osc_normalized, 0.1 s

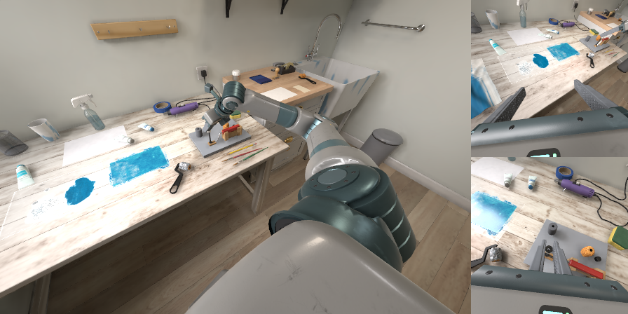R 635 -378 118, 63 5 -78, 9 -100 0, 18. L 563 358 184, 45 -63 -63, -62 -73 30, 128. Base. Camera 112 -55 548, 50 -48 -72, -69 -72 0

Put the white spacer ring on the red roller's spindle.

[-0.001, 0.002, -0.052, 0.000, 0.000, 0.000, 1.00, 0.000, 0.000, 0.000, 0.000, 0.000, 0.000, -1.00, 0.000, 0.000, 0.000]
